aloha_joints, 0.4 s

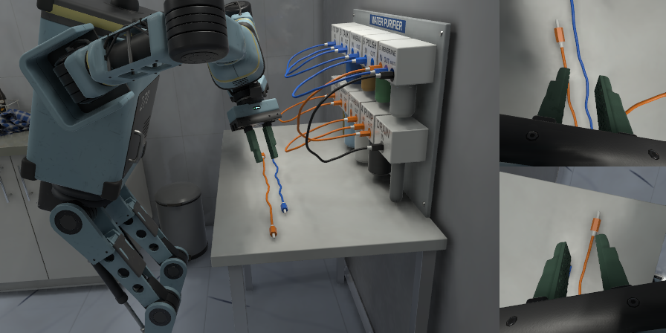R joints 132 39 -120 128 -101 92 -29, 412 -248 180, 21 -43 -88, -90 -44 0, 28. L joints 122 22 -106 123 -101 95 -9, 406 118 174, 28 31 -91, 92 -35 16, 28. Torso joints 453. Base. Camera 391 -1135 529, -2 92 -39, 100 -1 -7
[2.128, 0.389, -1.851, 2.139, -1.759, 1.663, -0.163, 0.26, 2.312, 0.672, -2.088, 2.236, -1.757, 1.610, -0.506, 0.26, 0.453, 0.000, 0.000, 0.000]

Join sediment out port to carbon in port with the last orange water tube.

[1.949, 0.355, -1.987, 1.938, -1.760, 1.650, -0.016, 0.26, 2.068, 0.625, -2.159, 2.046, -1.830, 1.554, -0.204, 0.26, 0.453, 0.000, 0.000, 0.000]
